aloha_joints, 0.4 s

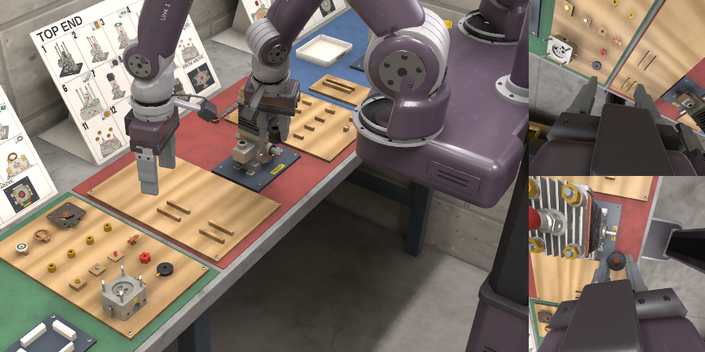R joints -45 26 67 53 -21 43 132, 369 49 1003, 9 -25 -96, -94 -34 0, 31. L joints 20 34 28 95 0 22 1, 422 318 1034, 0 0 -100, 34 -94 0, 68. Torso joints 898. Base. Camera -291 1036 1771, 46 -66 -59, -82 -58 2
[0.340, 0.599, 0.485, 1.666, -0.002, 0.386, 0.014, 0.72, -0.793, 0.456, 1.161, 0.917, -0.359, 0.758, 2.296, 0.33, 0.898, 0.000, 0.000, 0.000]

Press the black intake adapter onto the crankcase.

[0.339, 0.579, 0.528, 1.637, -0.002, 0.392, 0.015, 0.72, -0.738, 0.818, 0.727, 0.864, -0.270, 0.906, 2.404, 0.19, 0.899, 0.000, 0.000, 0.000]
